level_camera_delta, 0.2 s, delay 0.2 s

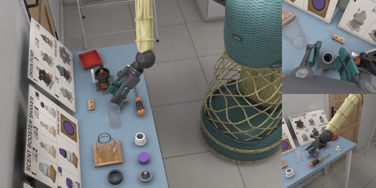R -205 1369 1288, -66 72 -24, -34 0 94, 55. Camera 1433, -4 73 68, 100 6 0

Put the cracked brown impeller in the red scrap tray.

R510481506
